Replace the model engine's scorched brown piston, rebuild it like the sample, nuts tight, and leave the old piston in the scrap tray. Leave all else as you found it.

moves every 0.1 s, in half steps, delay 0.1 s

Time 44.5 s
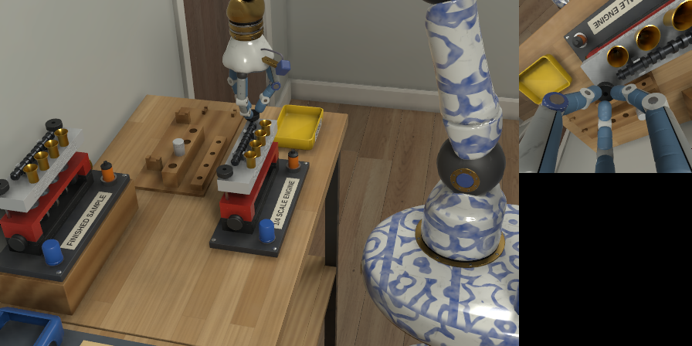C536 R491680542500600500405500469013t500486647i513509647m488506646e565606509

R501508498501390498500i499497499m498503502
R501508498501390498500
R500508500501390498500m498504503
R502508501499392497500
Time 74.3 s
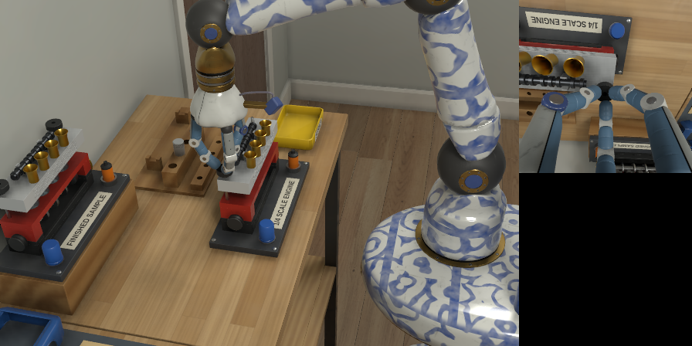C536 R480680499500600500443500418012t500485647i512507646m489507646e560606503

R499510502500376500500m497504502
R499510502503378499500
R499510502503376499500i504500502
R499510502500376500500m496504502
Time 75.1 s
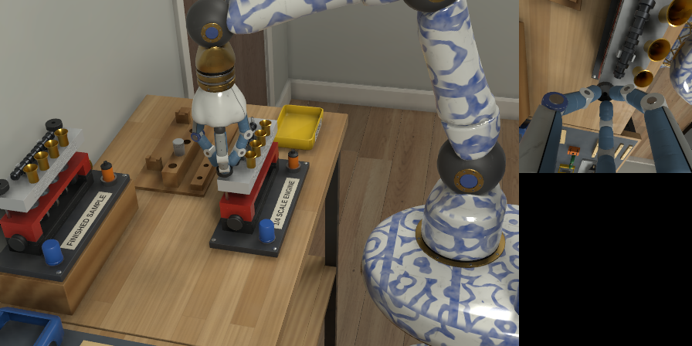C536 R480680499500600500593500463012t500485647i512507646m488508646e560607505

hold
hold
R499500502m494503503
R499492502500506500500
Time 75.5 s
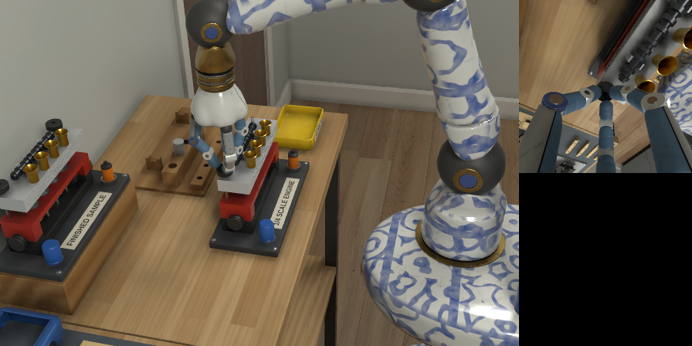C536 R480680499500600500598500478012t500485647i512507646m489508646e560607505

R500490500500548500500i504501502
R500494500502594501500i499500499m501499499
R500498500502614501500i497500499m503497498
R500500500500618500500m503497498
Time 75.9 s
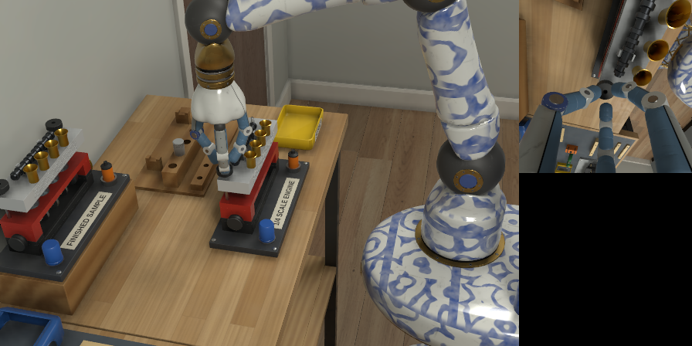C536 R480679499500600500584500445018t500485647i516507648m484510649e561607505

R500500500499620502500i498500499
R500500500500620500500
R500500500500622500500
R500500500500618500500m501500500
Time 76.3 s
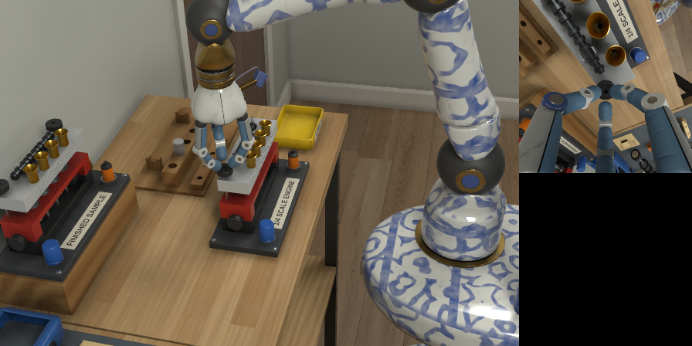C536 R480678499500600500510500401014t500485647i513507647m487507647e561606504

R500500500500620500500
R500500500500620500500
R500500500500620500500
R500498500499618502500
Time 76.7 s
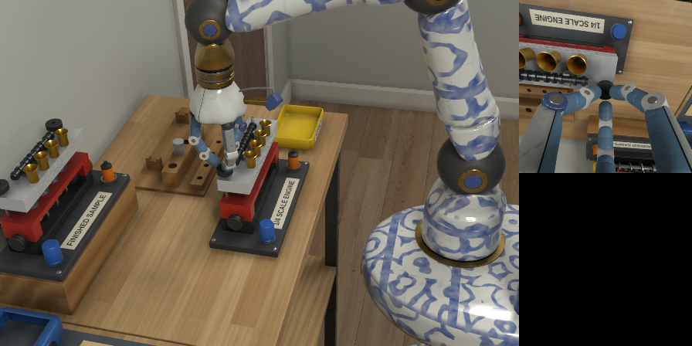C536 R480679499500600500429500429014t500485647i513507646m487507647e561606503

R499500502499620502500
R500500500500622500500
R500500500500622500500
R500500500500620500500
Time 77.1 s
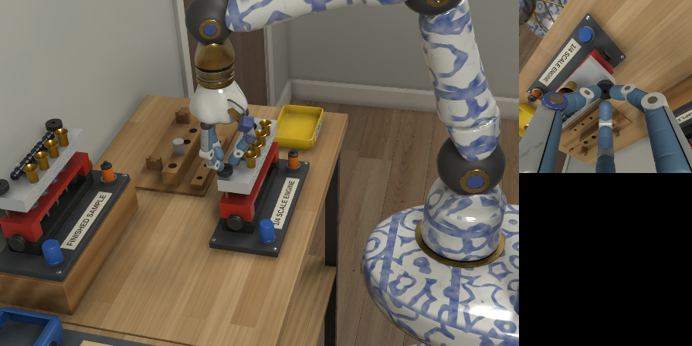C536 R480678499500600500401500510013t500485647i513507646m487507647e561606502

R500500500500618500500
R500500500500620500500
R500500500499620502500
R500500500499620502500
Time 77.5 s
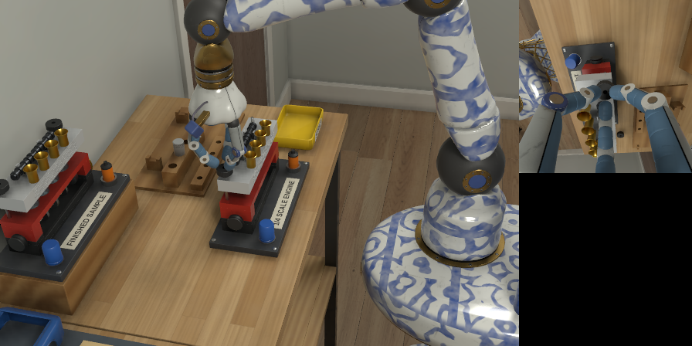C536 R480679499501600500446500584013t500485647i513507646m487507647e560606501

R502500501500620500500
R500500500500620500500
R500500500500620500500
R500498500500618500500
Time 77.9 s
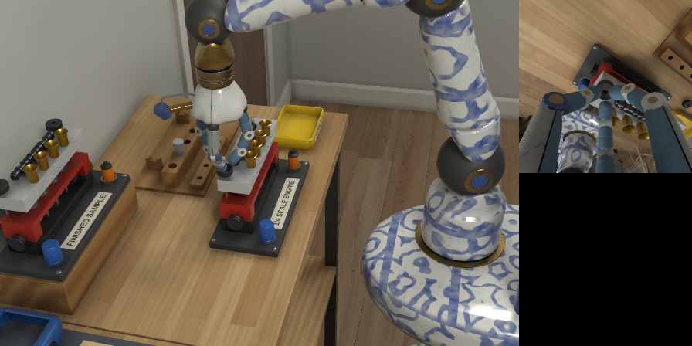C536 R480679499500600500532500595013t500485647i513507646m487507647e561606500

R500498500500618500500
R500502500500610500500
R500512500500572500500
R500518500500518500500
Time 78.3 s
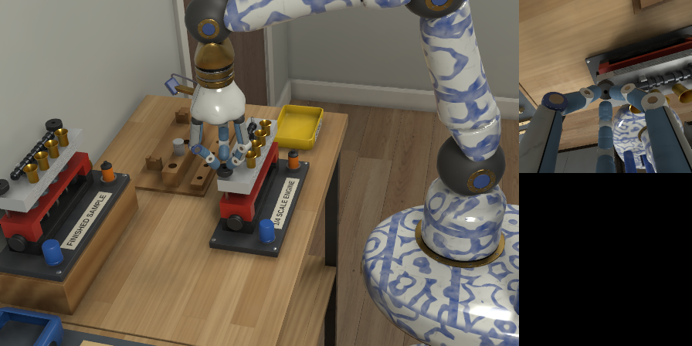C536 R480679499500600500593500537013t500485647i513507646m487507647e561606499

R500514500500454500500
R500510500500404500500
R499510502500384500500i500500501
R499510502500380500500
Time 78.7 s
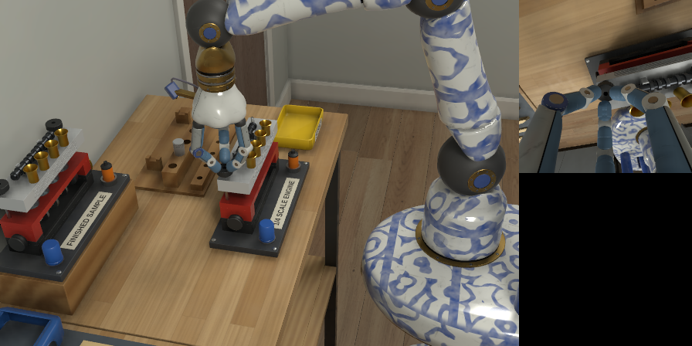C536 R480680499500600500581500558013t500485647i512508646m488506646e561606500

R497510501500378500500m500503501
R498510499500378500500m500503501
R498510499500378500500m500503501
R498510499500376500500i501500501m500504501
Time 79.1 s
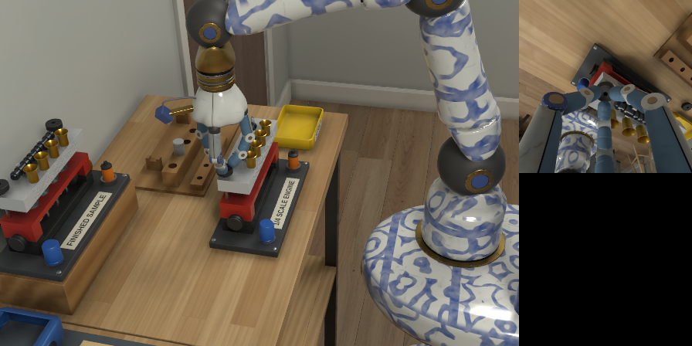C536 R480680499500600500508500600012t500485647i512507646m487505646e561606500

R498510499500378500500i502500501
R500510500499378497500i502500502m500504502
R500510500499376497500
R498510499501376498500m500505502
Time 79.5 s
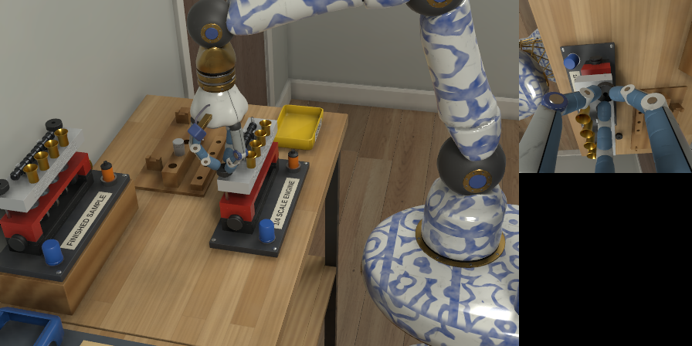C536 R480680499500600500427500568013t500485647i511508646m487506646e561606501

R500510500500376500500i503499502
R500510500499376497500
R500510500499378497500
R498510499501378498500
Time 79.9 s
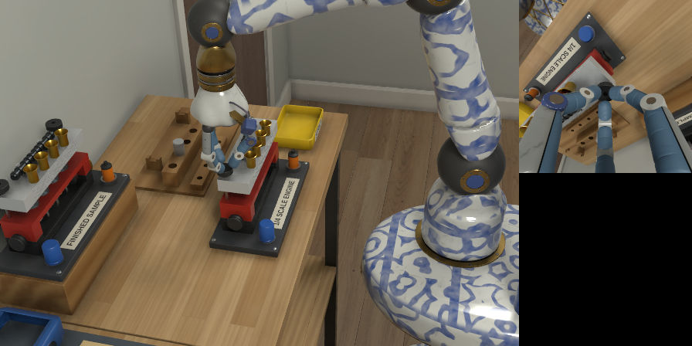C536 R480680499499600500401499485012t500485647i511507647m487507647e561606502

R500510500501378498500i504500502
R500510500501376498500m500506502
R500510500501378498500
R500510500501378498500i505500501
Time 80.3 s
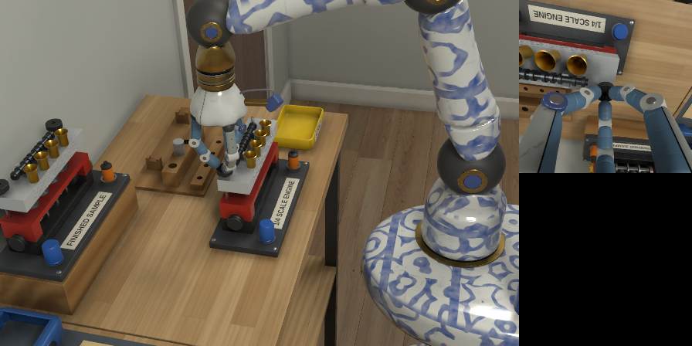C536 R480680499500600500449500414012t500485647i512507647m488507647e561606503

R500512500501376498500
R500512500501376498500m499506501
R503510499501378498500i504500502
R502510501500380500500
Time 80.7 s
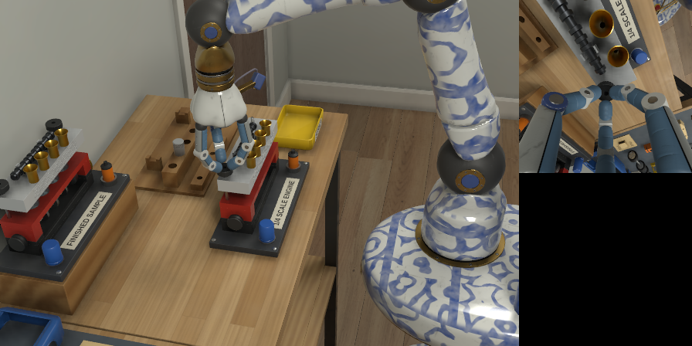C536 R480680499500600500536500407012t500485647i513507646m489507646e560606504

R502510501500378500500m498506502
R500510500501386498500
R500510500501426498500
R500510500500470500500
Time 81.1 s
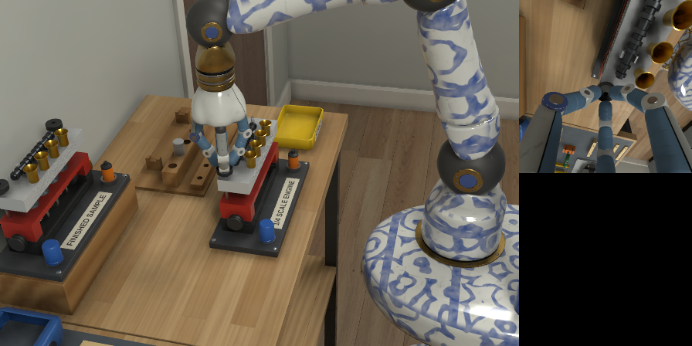C536 R480680499500600500594500466013t500485647i512507646m488507646e560607505

Ri505501503m498506503
hold
R500508500
R499500502
R501492503500506500500m497505502
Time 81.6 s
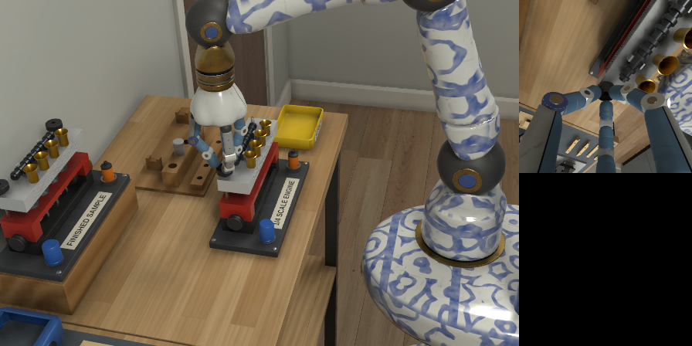C536 R480680499500600500598500478013t500485647i512507647m489508647e560607506

R502492501500542500500m496504502
R501494498500582500500i499500499m500497499
R498498499500602500500i497500498m501495498
R499500502500606500500i497500498
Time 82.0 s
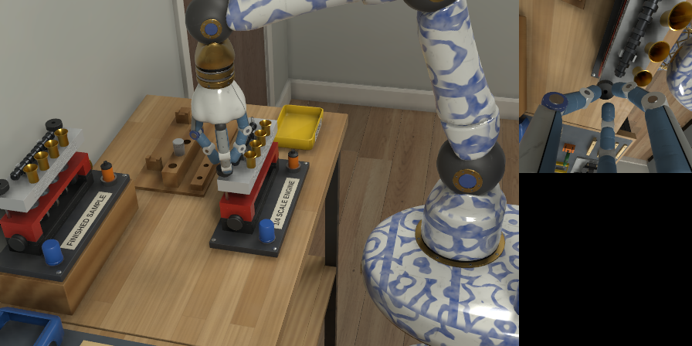C536 R480678499500600500586500449018t500485647i516508649m486512649e561607505

R500500500500606500500i498500499
R500500500500606500500
R500500500500608500500
R500500500500606500500
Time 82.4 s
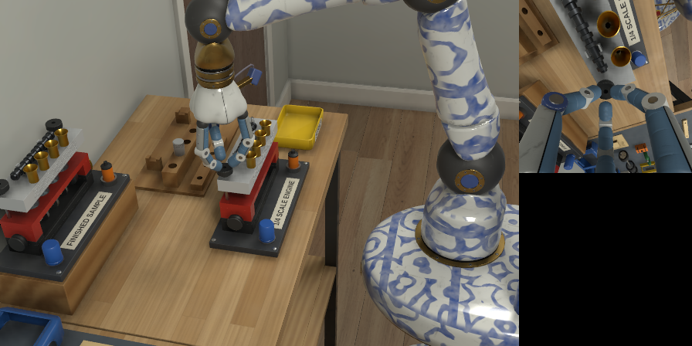C536 R480678499500600500524500403014t500485647i513508647m487508647e561606504

R500500500500606500500
R500500500500606500500
R500500500500606500500
R500500500500606500500
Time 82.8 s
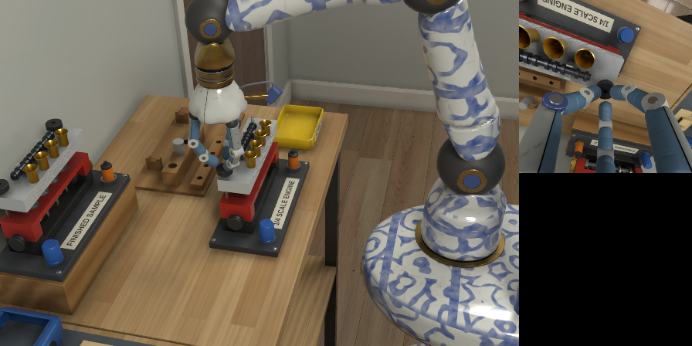C536 R480678499500600500448500415014t500485647i513508647m487508647e561606503

R500500500500606500500
R502500501500606500500
R502500501500608500500
R500500500500598500500
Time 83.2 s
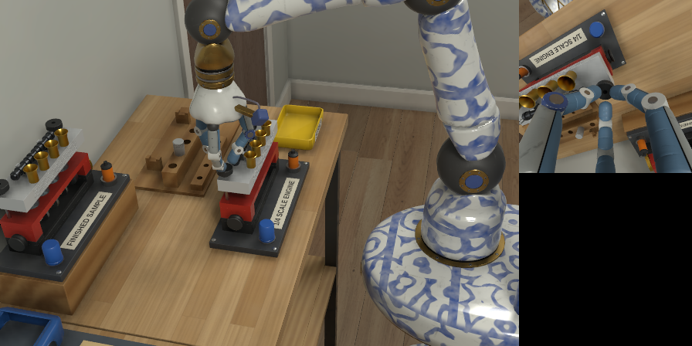C536 R480678499500600500402500478014t500485647i513508647m487508647e561606502

R500510500500562500500
R500518500500516500500
R500514500500460500500
R500510500500416500500m501500500
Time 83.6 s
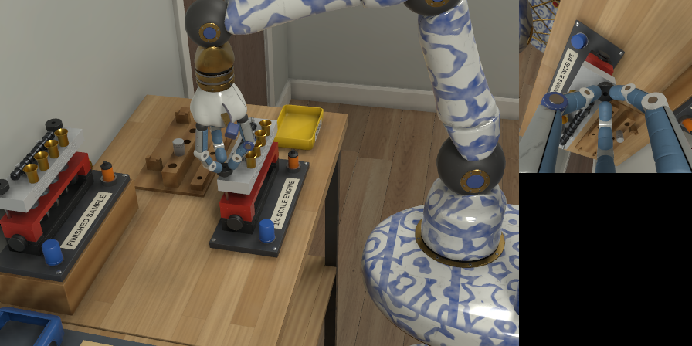C536 R480680499500600500403500523014t500485647i513507646m487507646e560606502

R500510500498396499500
R500510500499392497500
R500510500501390498500m501502501
R500510500501390498500
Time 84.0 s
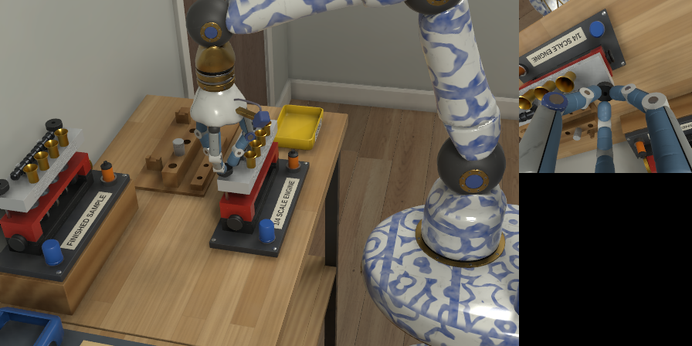C536 R480680499500600500410500457013t500485647i513507646m487506646e560606503

R502510501501390498500i500500501
R502510501501392498500m502503501
R500510500501392498500
R500510500501390498500
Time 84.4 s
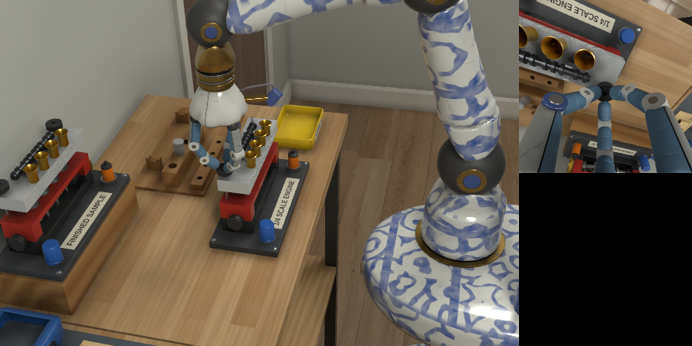C536 R480680499500600500468500405013t500485647i513507646m487506646e561606504

R502510501501392498500i500500501
R501510503500392500500m502504501
R499510502500392500500i500500502
R500510500501392498500m502504501
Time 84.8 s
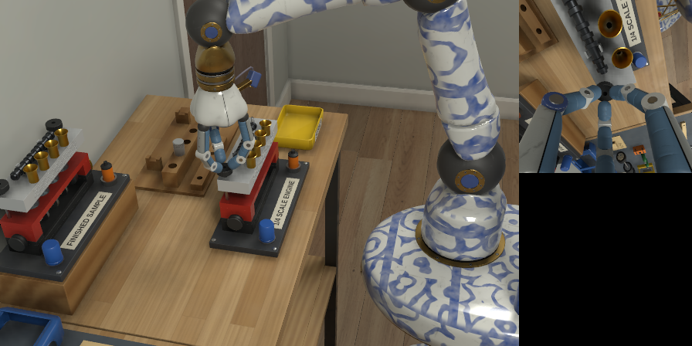C536 R480680499500600500545500411013t500485647i513507646m487506646e561606505

R500512500503390499500
R499510502500396500500
R499500502500434500500
R497492501500484500500t500498500i505500501m497504501
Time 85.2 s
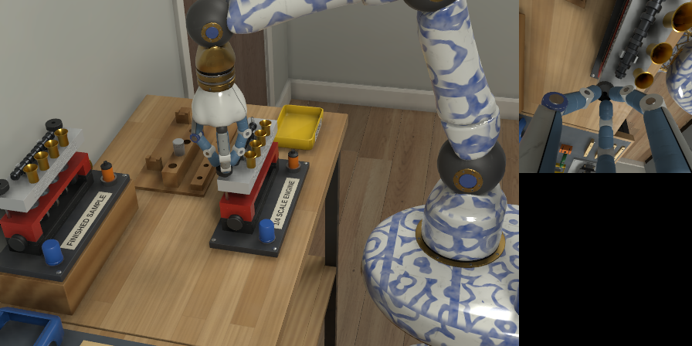C536 R480680499500600500595500468011t500485647i510508646m489507646e560607506

R500490500500542500500t500493500i511504501m491506501
R500494500499590502500t500490500i511506500m489504500
R500498500501610503500i507505499m492501499
R500500500500616500500i503502499
